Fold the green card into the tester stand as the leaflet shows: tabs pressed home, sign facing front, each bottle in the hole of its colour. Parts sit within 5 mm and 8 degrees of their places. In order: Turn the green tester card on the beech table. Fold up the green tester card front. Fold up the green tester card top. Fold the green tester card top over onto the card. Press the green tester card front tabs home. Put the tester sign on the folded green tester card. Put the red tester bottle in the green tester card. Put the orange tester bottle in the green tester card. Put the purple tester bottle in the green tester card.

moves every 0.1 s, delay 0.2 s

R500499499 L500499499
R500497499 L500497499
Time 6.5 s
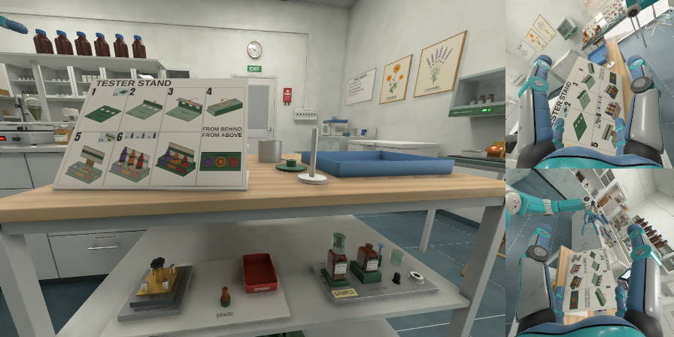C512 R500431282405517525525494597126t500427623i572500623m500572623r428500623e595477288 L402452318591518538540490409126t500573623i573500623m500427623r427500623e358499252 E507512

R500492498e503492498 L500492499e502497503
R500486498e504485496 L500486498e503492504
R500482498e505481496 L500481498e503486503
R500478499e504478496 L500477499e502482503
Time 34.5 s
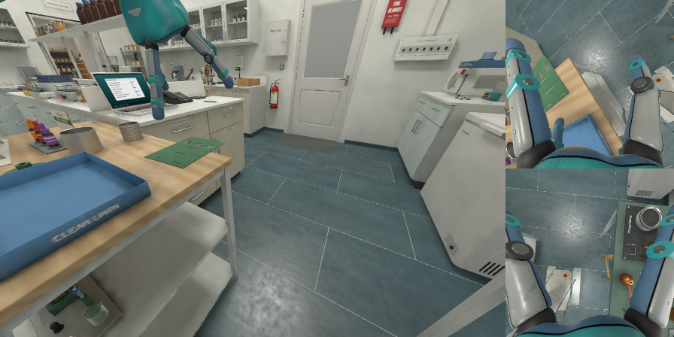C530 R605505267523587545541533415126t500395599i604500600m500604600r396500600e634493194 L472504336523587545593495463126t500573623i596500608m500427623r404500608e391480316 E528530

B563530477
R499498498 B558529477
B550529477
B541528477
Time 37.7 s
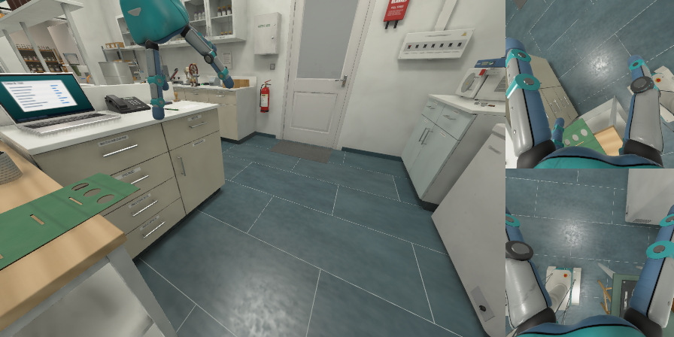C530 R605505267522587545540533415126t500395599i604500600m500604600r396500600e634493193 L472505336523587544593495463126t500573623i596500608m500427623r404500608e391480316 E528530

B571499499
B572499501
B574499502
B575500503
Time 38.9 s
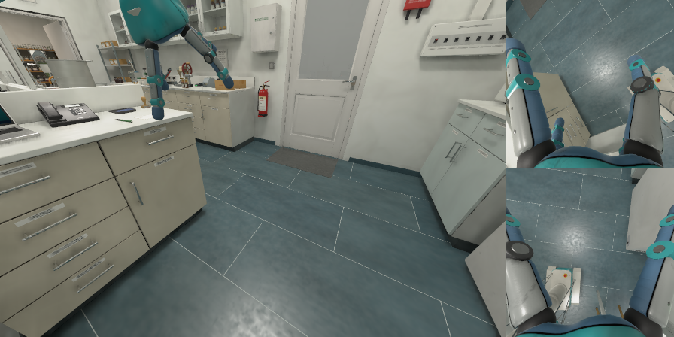C530 R605505267522587544540533415126t500395599i604500600m500604600r396500600e633492193 L472505336522587544593495463126t500573623i596500608m500427623r404500608e391480316 E528530

B562501502
B558501502
B554501499
B551501498
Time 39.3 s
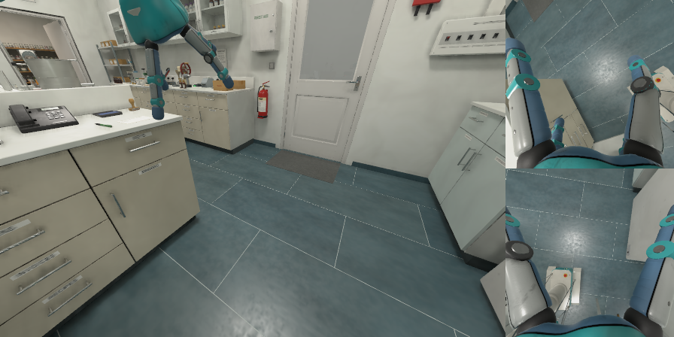C530 R605505267522587544540533415126t500395599i604500600m500604600r396500600e635492196 L472505336522587544593495463126t500573623i596500608m500427623r404500608e392480318 E528530

B547501498
B542501497
B537501495
B532501494
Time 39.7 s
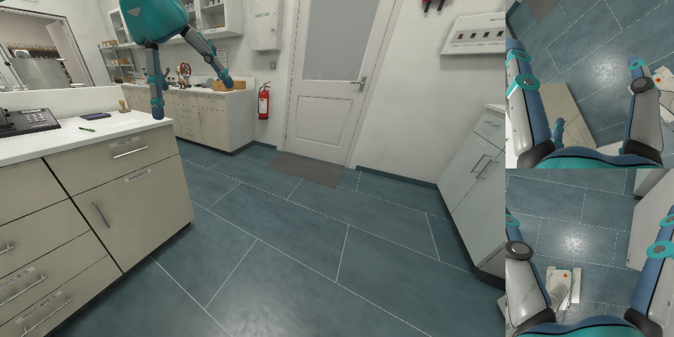C530 R605505267522587544540533415126t500395599i604500600m500604600r396500600e633492193 L472505336522587544593495463126t500573623i596500608m500427623r404500608e391480316 E528530

B527501493
B522501492
B516501492
B511501492
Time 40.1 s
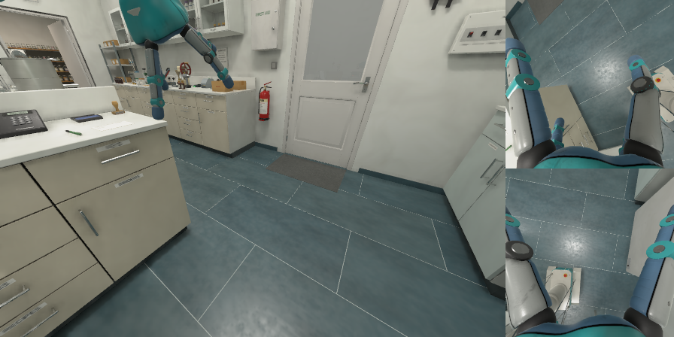C530 R605505267522587544540533415126t500395599i604500600m500604600r396500600e634492194 L472505336523587544593495463126t500573623i596500608m500427623r404500608e391480317 E528530

hold
B502500496
B503500504
B505500510
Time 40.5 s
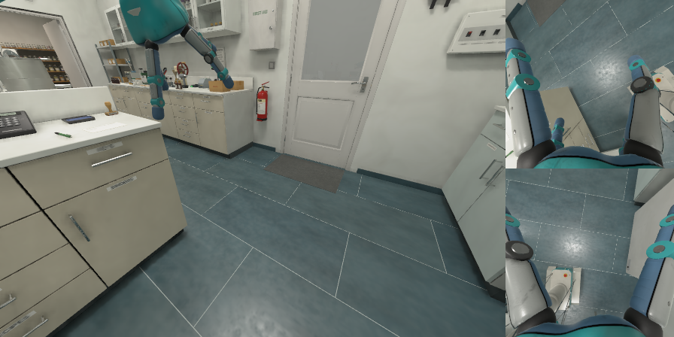C530 R605505267522587544540533415126t500395599i604500600m500604600r396500600e633492193 L472505336522587544593495463126t500573623i596500608m500427623r404500608e391480315 E528530

B507500517
B510500523
L498498498 B512501526
R499499500 B515502527
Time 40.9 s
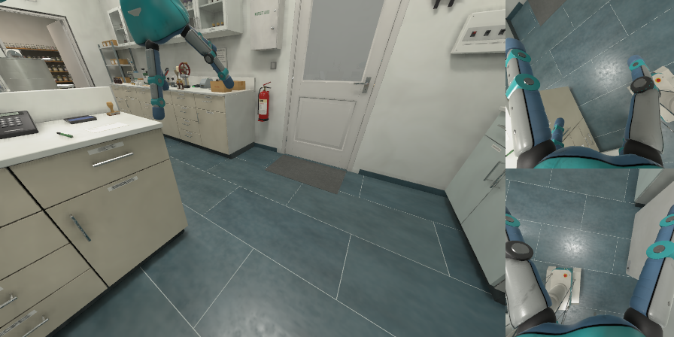C530 R605505267522587544540533415126t500395599i604500600m500604600r396500600e634493195 L472505336523587544593495463126t500573623i596500608m500427623r404500608e390480315 E528530

B517503531
B520504533
B522505536
B524506535
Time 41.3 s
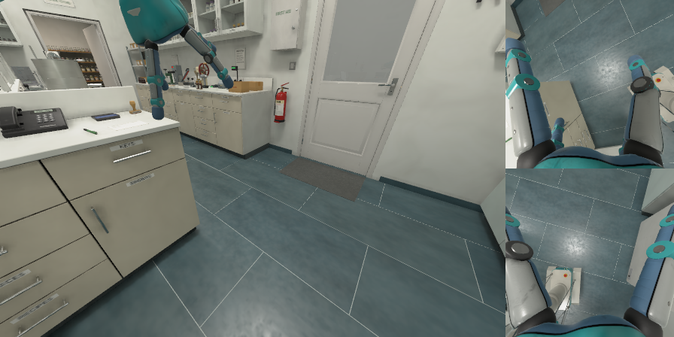C530 R605505267522587544540533415126t500395599i604500600m500604600r396500600e635493198 L472505336523587544593495463126t500573623i596500608m500427623r404500608e389480315 E528530

B526507536
L499499500 B529508538
B532510539
B534511543
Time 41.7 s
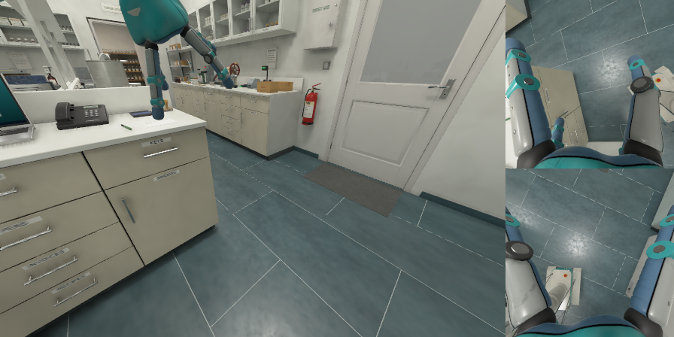C530 R605505267523587545540533415126t500395599i604500600m500604600r396500600e635493198 L472504336523587545593495463126t500573623i596500608m500427623r404500608e390480315 E528530

B535512546
B537513549
R499498500 B540515551
B542516554
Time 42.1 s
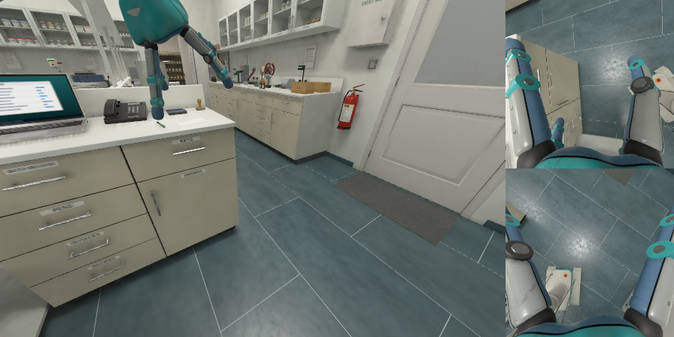C530 R605505267522587545540533415126t500395599i604500600m500604600r396500600e635493199 L471504336523587545593495463126t500573623i596500608m500427623r404500608e389480315 E528530

L499500501 B544518558
B545519560
B545521561
B545523562
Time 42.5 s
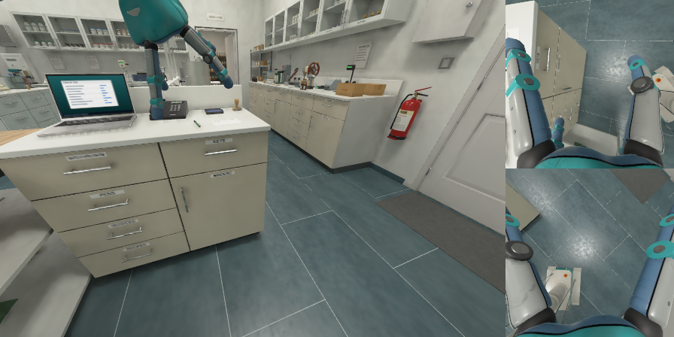C530 R605505267522587545540533415126t500395599i604500600m500604600r396500600e635493200 L471505336523587545593495463126t500573623i596500608m500427623r404500608e389480315 E528530

B545524564
R499499500 B546526565
B547528566
B546530566
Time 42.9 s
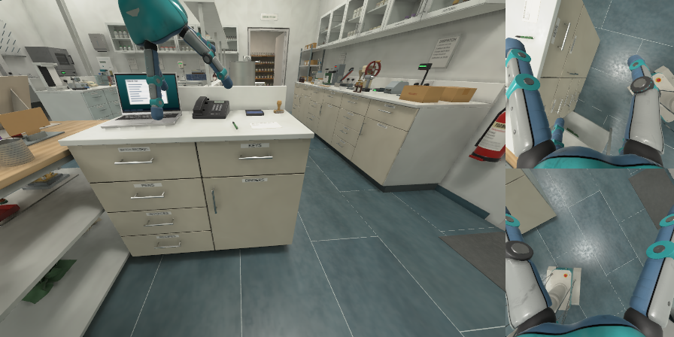C530 R605505267522587545540533415126t500395599i604500600m500604600r396500600e636493201 L471504336523587545593495463126t500573623i596500608m500427623r404500608e388480315 E528530

B546532567
B546534566
B545536565
B544538566
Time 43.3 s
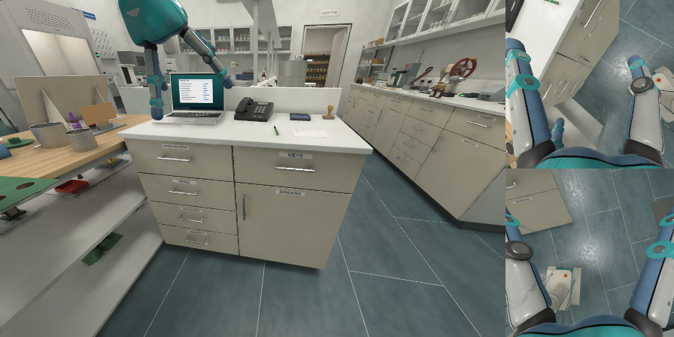C530 R605505267522587545540533415126t500395599i604500600m500604600r396500600e634493194 L471504336523587545593495463126t500573623i596500608m500427623r404500608e390480316 E528530

B544540564
B543542562
L499499500 B542544562
B541546560
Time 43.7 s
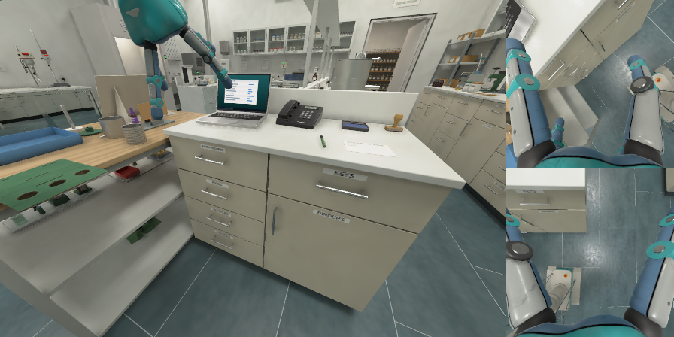C530 R605505267522587545540533415126t500395599i604500600m500604600r396500600e635493201 L471505336523587545593495463126t500573623i596500608m500427623r404500608e389480315 E528530

B539548557
B539551554
B539553552
B539554549
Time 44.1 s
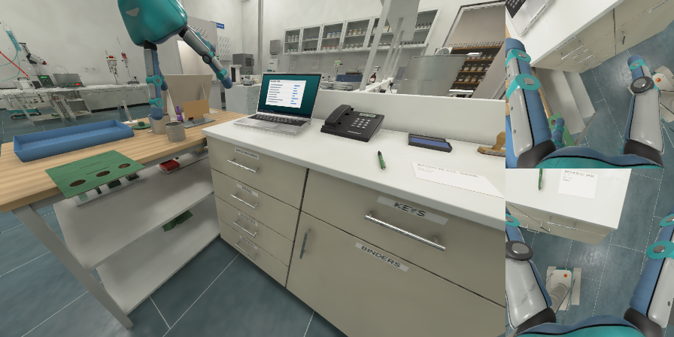C530 R605505267522587544540533415126t500395599i604500600m500604600r396500600e634493194 L471505336523587544593495463126t500573623i596500608m500427623r404500608e390480316 E528530

B541556547
B541557543
B539558541
B538559538
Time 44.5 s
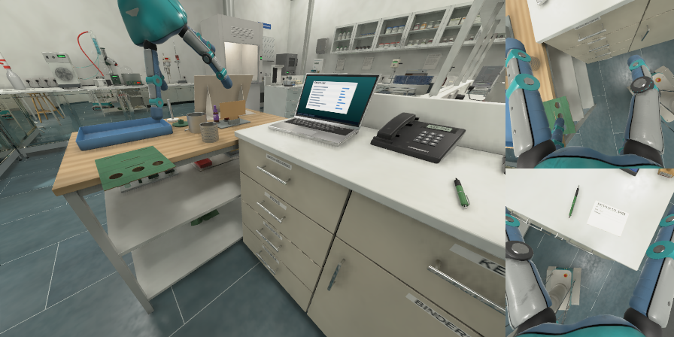C530 R605505267523587545541533415126t500395599i604500600m500604600r396500600e634493195 L471504336523587545593495463126t500573623i596500608m500427623r404500608e390480316 E528530

B536560533
L500499501 B533561529
B530562525
B527563520
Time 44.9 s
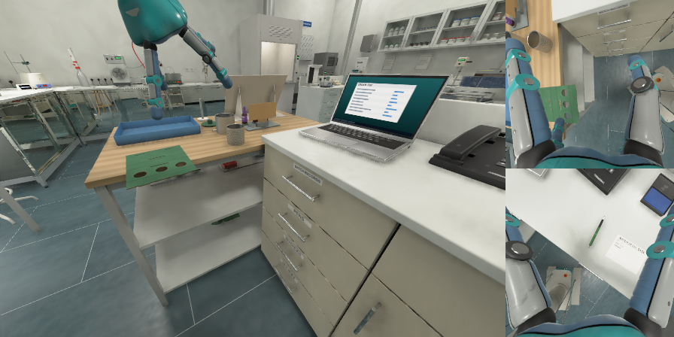C530 R605505267522587544540533415126t500395599i604500600m500604600r396500600e635493198 L471505336523587544593495463126t500573623i596500608m500427623r404500608e389480315 E528530

B524564515
B521565511
B519566507
B516567502
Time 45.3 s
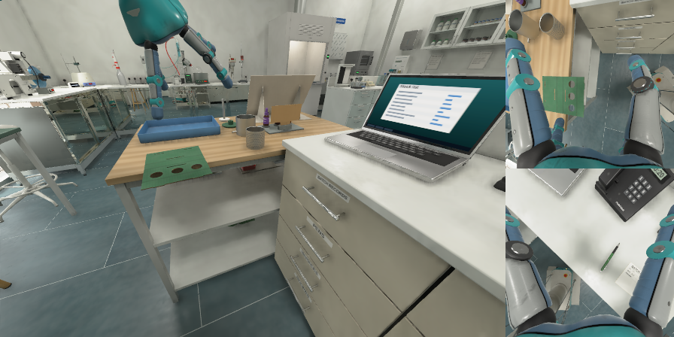C530 R605505267522587544540533415126t500395599i604500600m500604600r396500600e634493197 L471505336523587544593495463126t500573623i596500608m500427623r404500608e390480316 E528530

R499499498 B512567497
R499498497 B509568492
B507569488
hold
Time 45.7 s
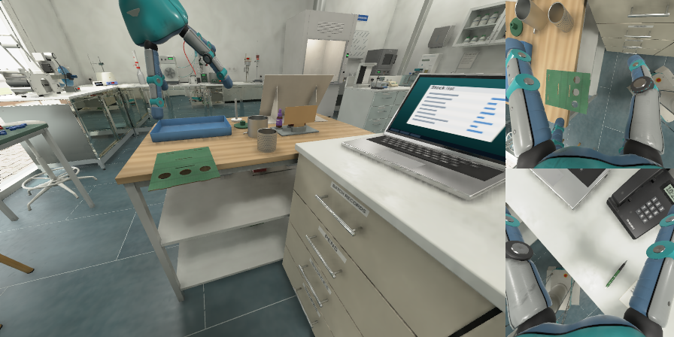C530 R604505267522587544540533415126t500395599i604500600m500604600r396500600e634493195 L471505336523587544593495463126t500573623i596500608m500427623r404500608e390480315 E528530

L500499499
hold
hold
hold
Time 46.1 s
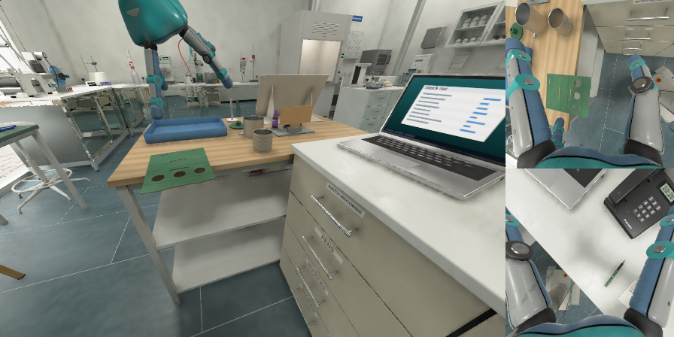C530 R605505267523587544540533415126t500395599i604500600m500604600r396500600e634492194 L471505336523587544593494463126t500573623i596500608m500427623r404500608e390480316 E528530

hold
hold
hold
hold
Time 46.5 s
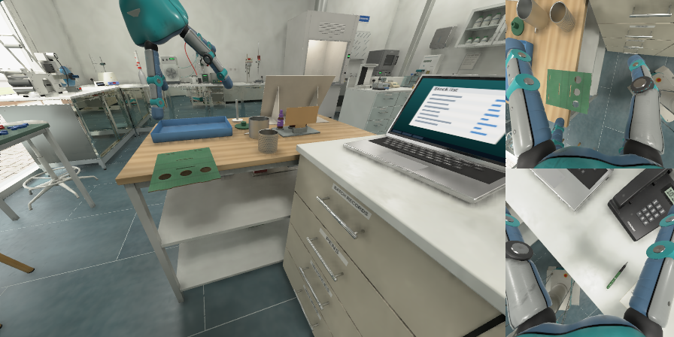C530 R605505267523587545541533415126t500395599i604500600m500604600r396500600e634493194 L471505336523587544593495463126t500573623i596500608m500427623r404500608e391480316 E528530

hold
B500500503
B504500508
B508500516
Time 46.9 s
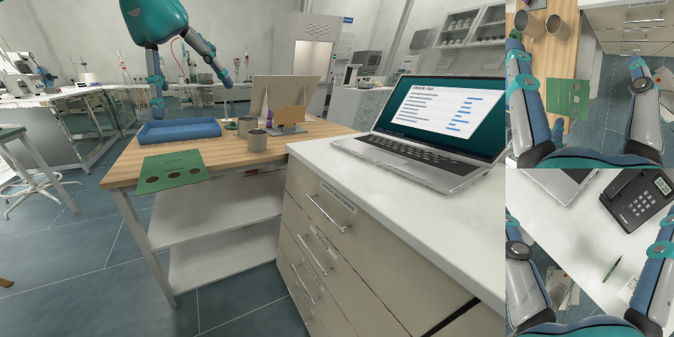C530 R605505267523587545540533415126t500395599i604500600m500604600r396500600e634493194 L471504336523587545593495463126t500573623i596500608m500427623r404500608e390480316 E528530

B514500528
B519501526
R501500502 B524502535
L500499500 B529503544
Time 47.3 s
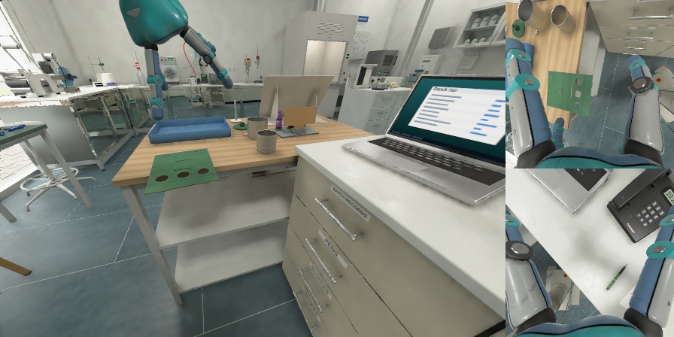C530 R605505267523587545541533415126t500395599i604500600m500604600r396500600e635493198 L471505336523587545593495463126t500573623i596500608m500427623r404500608e390480316 E528530

R499499501 B533504548
B536505551
B539506555
R500499500 B540508557
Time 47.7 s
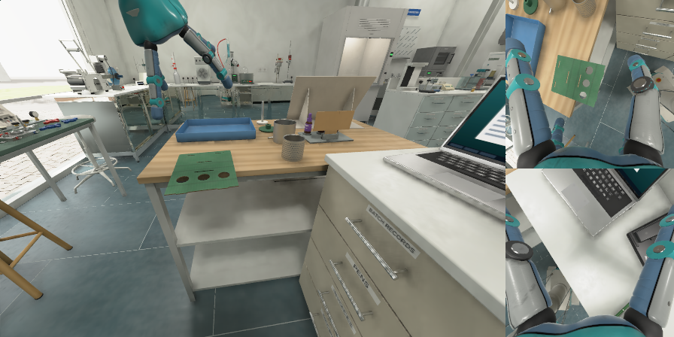C530 R605505267523587545541533415126t500395599i604500600m500604600r396500600e635493200 L471505336523587545593495463126t500573623i596500608m500427623r404500608e389480315 E528530

B541509560
B541511560
L499499500 B539513557
B536515552
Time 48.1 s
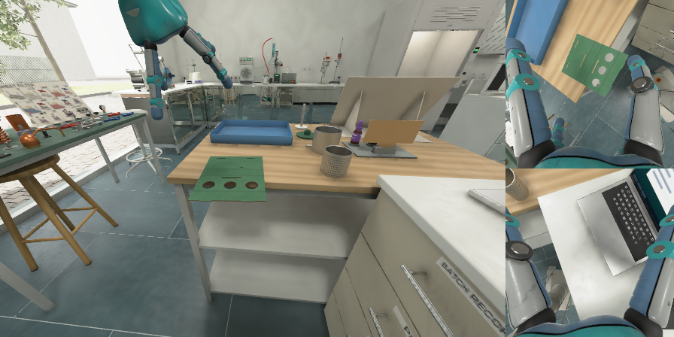C530 R605505267522587545540533415126t500395599i604500600m500604600r396500600e635493201 L471505336523587545593495463126t500573623i596500608m500427623r404500608e388480315 E528530

B534517545
B530519537
B525520530
B519522520
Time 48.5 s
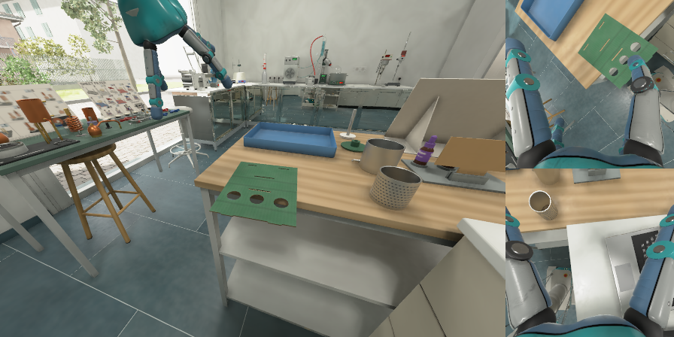C530 R605505267523587544540533415126t500395599i604500600m500604600r396500600e634493195 L471504336523587545593495463126t500573623i596500608m500427623r404500608e390480316 E528530

B514523509
R499498497 L500498498 B508525498
B502526488
B506526485
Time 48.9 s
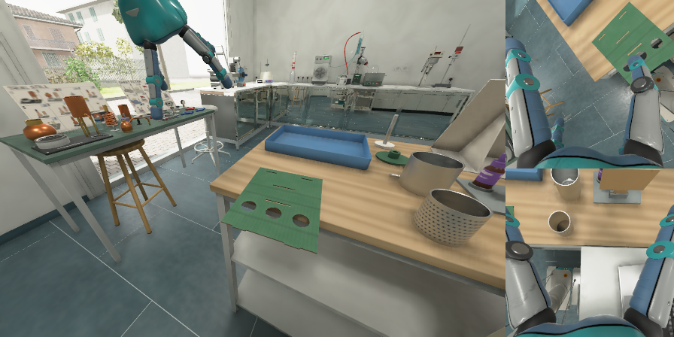C530 R605505267522587544540533415126t500395599i604500600m500604600r396500600e634493194 L471505336523587544593495463126t500573623i596500608m500427623r404500608e390480316 E528530

B519525495
B529524488
B527523481
R502500500 L503499501 B516522479
